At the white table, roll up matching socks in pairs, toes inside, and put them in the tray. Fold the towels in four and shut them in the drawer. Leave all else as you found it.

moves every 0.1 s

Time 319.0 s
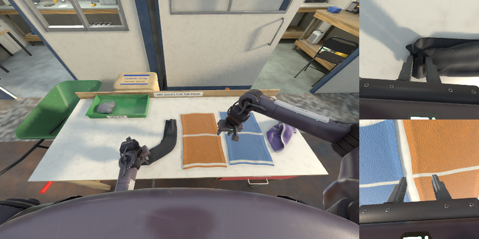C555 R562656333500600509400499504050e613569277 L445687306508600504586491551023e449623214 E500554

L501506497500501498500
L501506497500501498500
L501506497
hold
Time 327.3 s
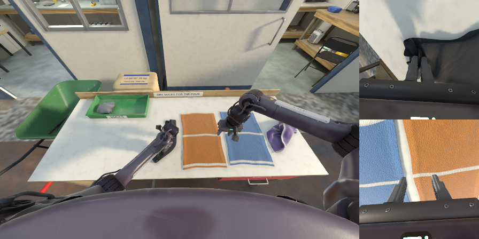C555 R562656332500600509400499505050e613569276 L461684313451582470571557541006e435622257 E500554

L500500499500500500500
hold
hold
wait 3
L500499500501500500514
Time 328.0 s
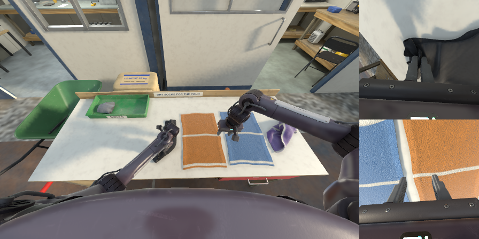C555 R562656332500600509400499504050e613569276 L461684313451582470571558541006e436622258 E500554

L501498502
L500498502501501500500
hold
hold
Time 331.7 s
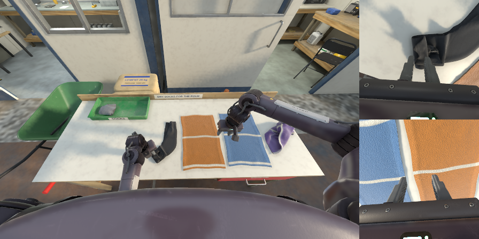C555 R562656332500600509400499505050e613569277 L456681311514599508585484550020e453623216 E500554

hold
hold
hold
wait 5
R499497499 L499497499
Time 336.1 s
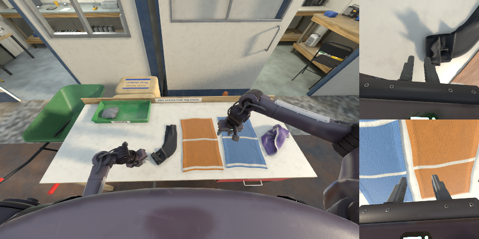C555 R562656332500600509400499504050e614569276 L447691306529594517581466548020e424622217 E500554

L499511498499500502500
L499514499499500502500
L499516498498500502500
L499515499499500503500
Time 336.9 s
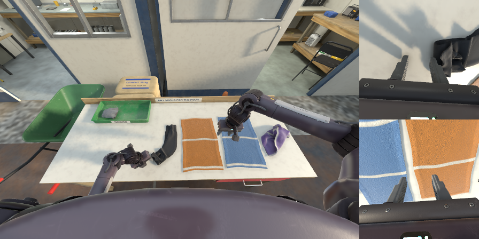C555 R562656332500600509400499504050e614569277 L448702307523597513583474549042e422622220 E500554

L511501506499500501500
L511500506e508503509
L512500506500500501500e508503508
L511501505500500502500
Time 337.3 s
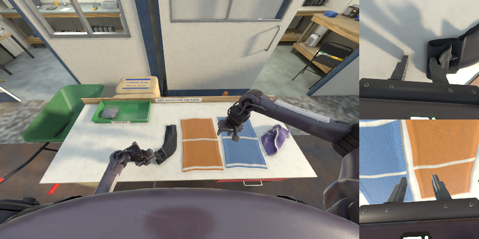C555 R562656332500600509400499504050e613569276 L454703309521597512584476549042e425623223 E500554

L508500505
L506500503
L503500501500500500500
hold
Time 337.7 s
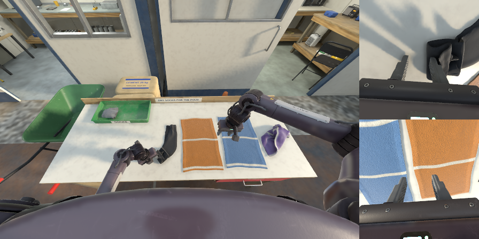C555 R562656332500600509400499504050e613569276 L456703311520597512584477549042e425624225 E500554

L500499499
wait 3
L499497499500500500510
L499495499
L500493500
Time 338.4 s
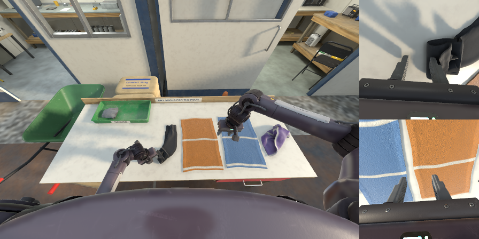C555 R562656332500600509400499504050e613569276 L456702311520597512584477549042e426624224 E500554

L501492500499500500500
L504494502
L506497504
L508499505
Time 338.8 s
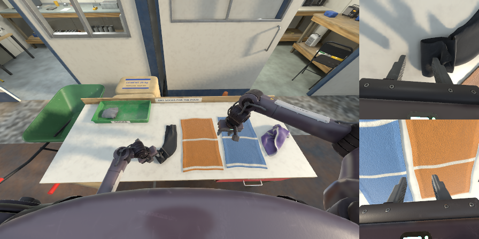C555 R562656332500600509400499504050e613569276 L458699312520597511584477549052e427624226 E500554

L510500505
L510501504
L508501504
L504503502500500501500
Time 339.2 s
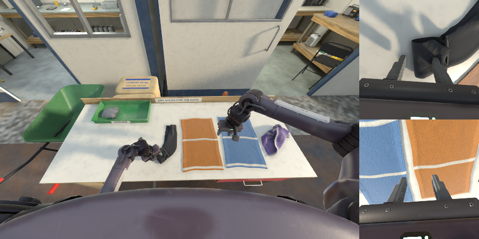C555 R562656332500600509400499504050e613569276 L462700314520597511584477549052e428625228 E500554

L500505500499500502500
L497506498499500502500
L497504498
L498502498500500501500
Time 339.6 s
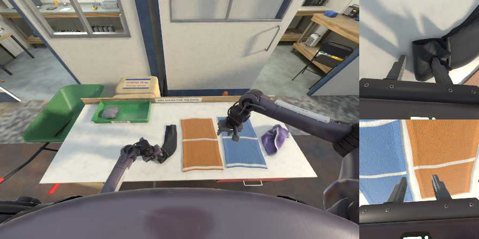C555 R562656332500600509400499504050e613569276 L461702314517598510585480549052e427624230 E500554

hold
hold
hold
hold
L499501499499500501494
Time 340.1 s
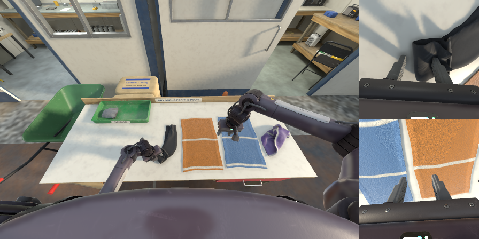C555 R562656332500600509400499504050e613569276 L461703314517598509585481549052e427624230 E500554

L499502498499500502500
L499503498499500502500
L499503498499500502500
hold
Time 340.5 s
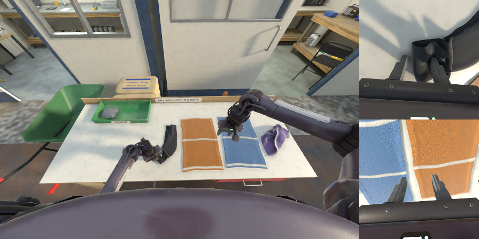C555 R562656332500600509400499504050e613569276 L461704314514599508585484550046e427624231 E500554

hold
L499500498
hold
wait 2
L500501499500500499488
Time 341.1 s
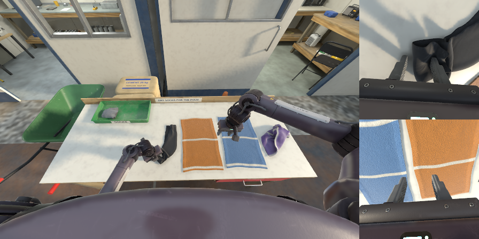C555 R562656332500600509400499504050e613569276 L461704314514599508585484550046e427624231 E500554

L501501500
L501501500501499498500
L502501499
L500501499501500499500
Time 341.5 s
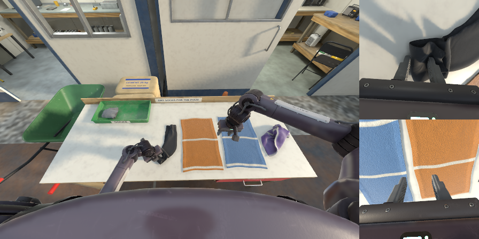C555 R562656332500600509400499504050e613569276 L462704314516598509584481550034e427624230 E500554

hold
hold
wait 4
L500500499500500499490
L501500499501500497500
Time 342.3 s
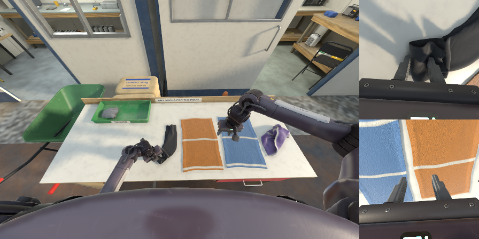C555 R562656332500600509400499504050e613569276 L462704314517598510584480550034e427624230 E500554

L501500499502501497500
L501501499502501497500e502500497
L501501500
L500500499501500499497
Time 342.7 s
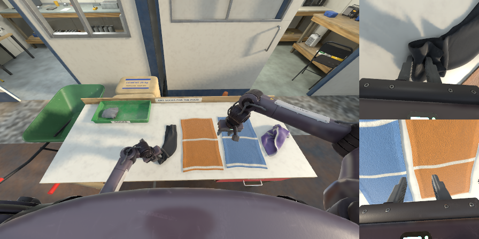C555 R562656332500600509400499504050e614569277 L463704315522597512584475549024e427624229 E500554

hold
L499501499
hold
hold
hold
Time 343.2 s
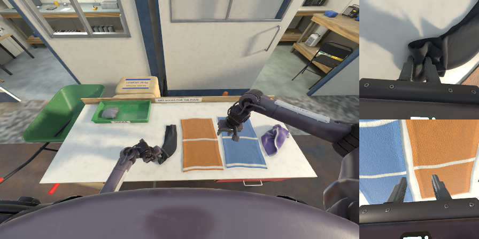C555 R562656332500600509400499504050e613569276 L463704315522597513584474548021e427624228 E500554

L499501499501500498490
L500501499502499495490
L500501499503499494490
L500501499503500495500
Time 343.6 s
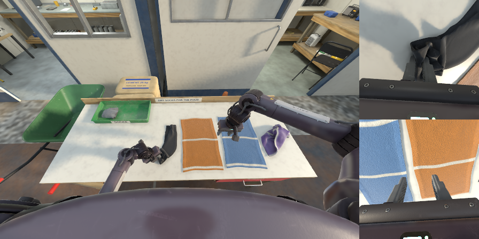C555 R562656332500600509400499504050e613569276 L463704315528595516582468548013e427624227 E500554

L499501499502500497500
hold
hold
L499501499500500500494
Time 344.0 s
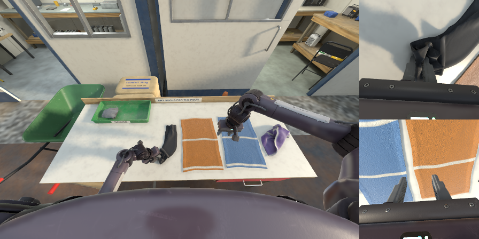C555 R562656332500600509400499504050e613569277 L463704315530594518581465548012e426624226 E500554

L499501499500500500494
hold
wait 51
L496501496
L492499495499500501500
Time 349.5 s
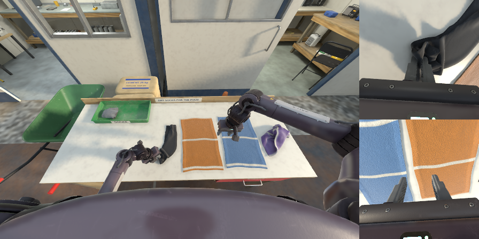C555 R562656332500600509400499504050e613569276 L463703315531593518580464547008e426624225 E500554

L489497493498501502500
L487495493498501503500
L489492494496500507500
L492490496493500511500
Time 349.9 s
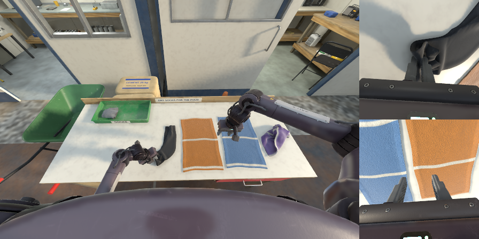C555 R562656332500600509400499504050e614569276 L458701312525596514583471548008e425623225 E500554

L498489499493500513500
L503490502492500514500
L506491503492500514500
L507492504492500513500
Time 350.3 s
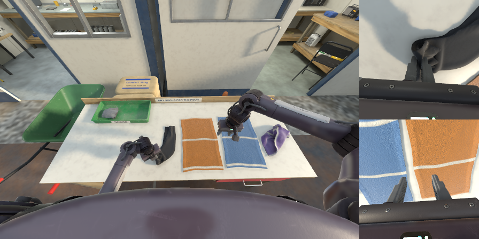C555 R562656332500600509400499505050e613569276 L459697313505600503586494550008e429625232 E500554

L508494504492500513500
L508496504492500513500
L508498505492499513500
L508501506492499513500
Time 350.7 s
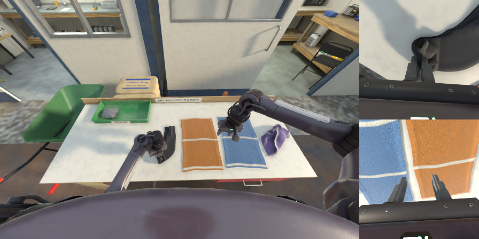C555 R562656332500600509400499504050e613569276 L462696315485598490585518550008e436625243 E500554

L508503507492499513500
L508503507493498512500
L508502506493497511500
L508502506494497510500
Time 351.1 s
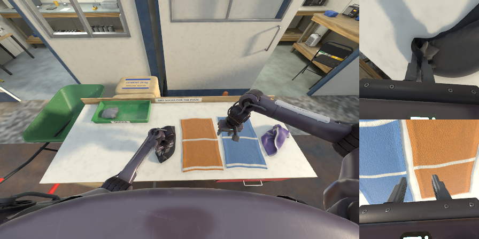C555 R562656332500600509400499504050e613569276 L466697318468592478578539549008e443622257 E500554

L509503506495495508500
L510504506495494507500
L510505506495493506500
L510504506496493506500
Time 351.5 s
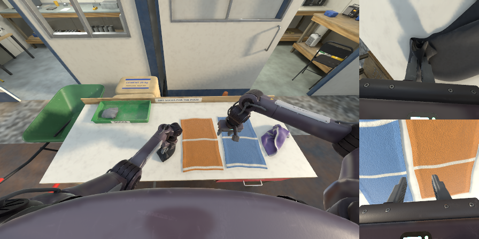C555 R562656332500600509400499505050e613569276 L471699321459585468568552552008e451616270 E500554

L508503504496495505500
L505502502497496503500
L501500500499498502500
hold
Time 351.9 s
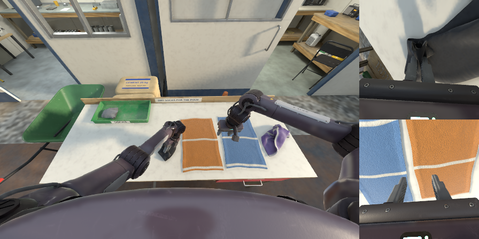C555 R562656332500600509400499504050e613569276 L473700323456581461561558553008e457609279 E500554

hold
hold
hold
hold
L499499498
